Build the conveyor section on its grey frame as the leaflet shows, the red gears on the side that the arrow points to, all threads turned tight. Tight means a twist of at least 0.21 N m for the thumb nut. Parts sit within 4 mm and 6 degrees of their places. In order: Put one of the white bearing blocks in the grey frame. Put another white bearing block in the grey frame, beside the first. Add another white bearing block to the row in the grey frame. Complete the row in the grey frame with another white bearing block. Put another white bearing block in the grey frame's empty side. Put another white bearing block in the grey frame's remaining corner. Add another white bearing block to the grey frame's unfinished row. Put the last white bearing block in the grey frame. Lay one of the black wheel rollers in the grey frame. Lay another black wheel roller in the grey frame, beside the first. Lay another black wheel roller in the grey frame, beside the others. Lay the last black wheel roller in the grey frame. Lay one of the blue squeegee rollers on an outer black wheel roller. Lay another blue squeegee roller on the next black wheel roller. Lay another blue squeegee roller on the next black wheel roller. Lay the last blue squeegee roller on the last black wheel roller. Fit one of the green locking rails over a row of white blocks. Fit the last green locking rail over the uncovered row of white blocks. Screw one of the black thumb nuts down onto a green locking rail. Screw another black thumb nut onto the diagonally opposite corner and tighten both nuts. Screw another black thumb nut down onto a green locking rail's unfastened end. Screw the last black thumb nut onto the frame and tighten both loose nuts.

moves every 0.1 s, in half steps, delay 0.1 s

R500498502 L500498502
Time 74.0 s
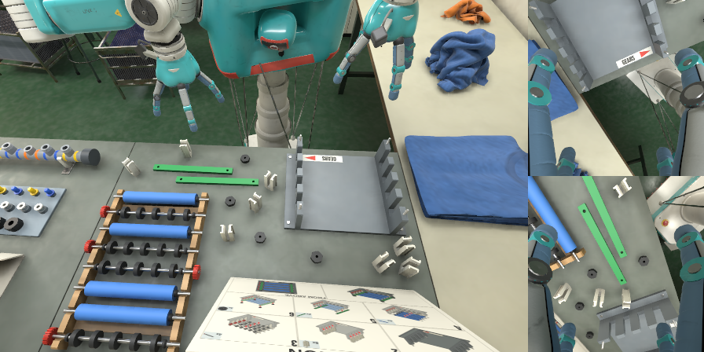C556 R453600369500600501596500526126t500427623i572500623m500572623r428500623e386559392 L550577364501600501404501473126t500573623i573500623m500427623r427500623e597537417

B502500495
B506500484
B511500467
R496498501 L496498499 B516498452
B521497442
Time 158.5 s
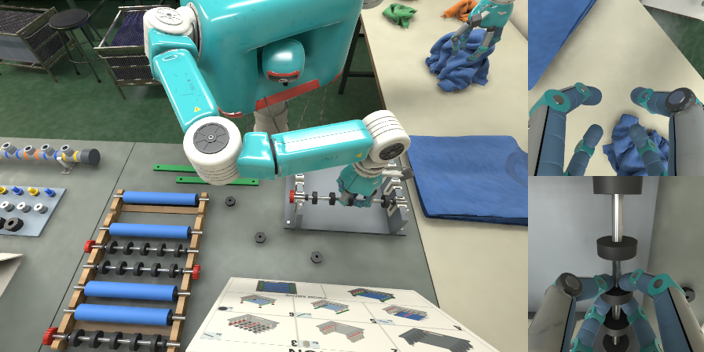C556 R546641329498600500424498435011t500487622i513500622m500512622r488500623e476587323 L633603420500600500401500510042t500527623i527500623m500472623r473500623e633549492

R500532502
R500530502
R500526502
R498518500
R498510500
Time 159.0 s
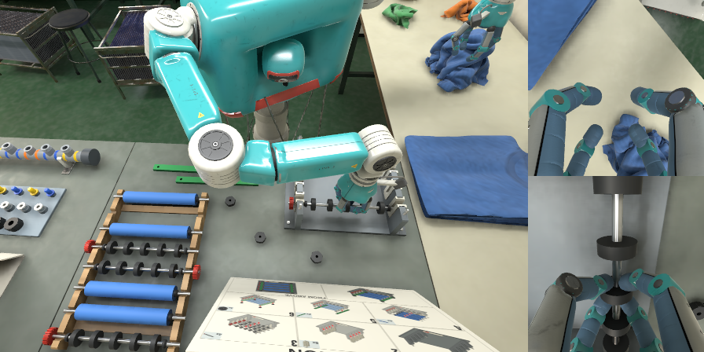C556 R547649329497600500424498435011t500487622i513500622m500512622r488500623e476591324 L633603420500600500401500510042t500527623i527500623m500472623r473500623e633549492

R500504502
hold
hold
hold
hold
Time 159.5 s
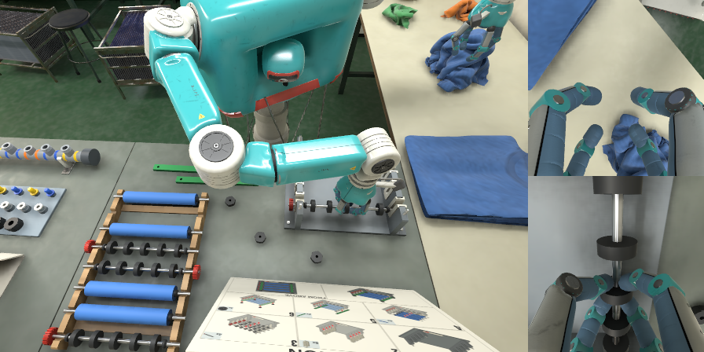C556 R547651329498600500424498435011t500487622i513500622m500512622r488500623e476593325 L633603420500600500401500510042t500527623i527500623m500472623r473500623e633549492

Rt500517490i474500481
R498498502
hold
hold
Rt500513493i480500487m500481489r521500487
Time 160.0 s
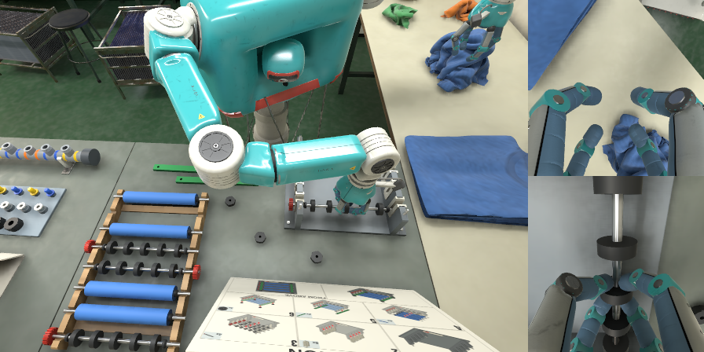C556 R546651329498600500424498435011t500487622i513500622m500512622r488500623e476593324 L633603420500600500401500510042t500527623i527500623m500472623r473500623e633549492

R500496502t500505498i492500496m500493497r508500496
Rt500499500i501500500m500501500r499500500
R500492502t500498500i502500500m500502500r498500500
R498468500t500497500i503500500m500503500r497500500e499480496
R491442493t500496499i504500499m500504499r496500499e491466489
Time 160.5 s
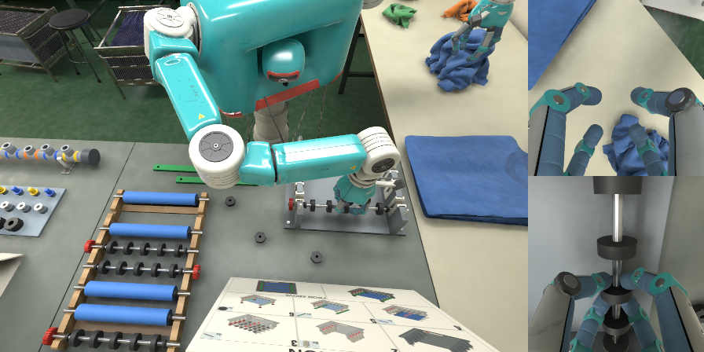C556 R546650329497600500424498435016t500485623i515500623m500515623r486500623e476592324 L633603420500600500401500510042t500527623i527500623m500472623r473500623e633549492

R466442467t500492500i508500500m500508500r491500499e464468479
R437462438r492500500e437478474
R420480419i505500501
R412494418r498500501
R405498423
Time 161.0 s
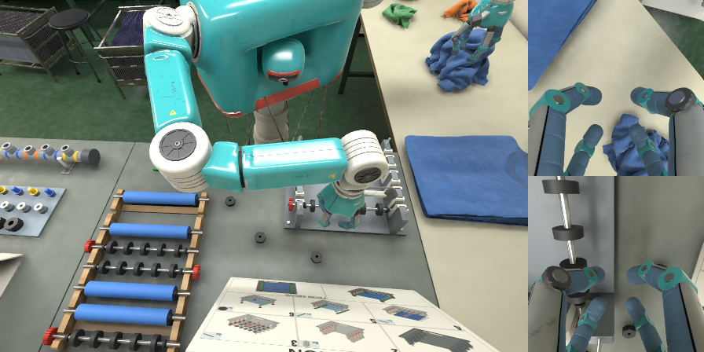C556 R532640314498600500424498435032t500477623i523500623m500523623r477500623e464585319 L633603420500600500401500510042t500527623i527500623m500472623r473500623e633548492

R398498432
R388500449500498498500
R382502463e391490502
R378502478e386482512
R376500490
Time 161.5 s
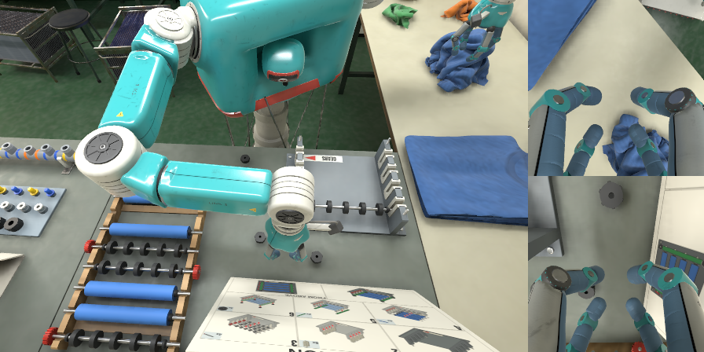C556 R502640299499600500425499434033t500476623i523500623m500523623r477500623e436584317 L633603420500600500401500510042t500527623i527500623m500472623r473500623e633548492

R375500500
R374500506
R375500512
R377500514
R379500517
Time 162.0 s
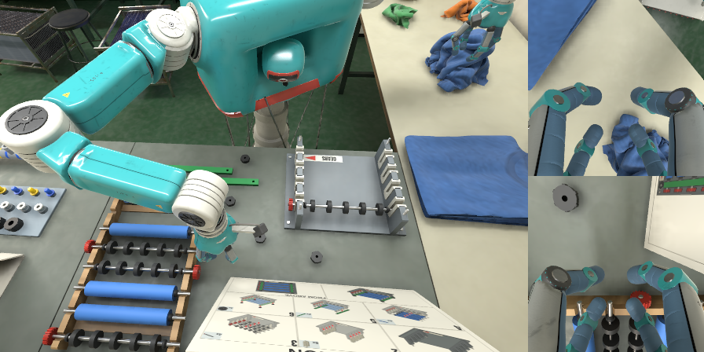C556 R468641300499600500425499434033t500476623i523500623m500523623r477500623e405578326 L633603420500600500401500510042t500527623i527500623m500472623r473500623e633548492

R377500516500498498500
R377500514
R381500515
R391500514
R406500512
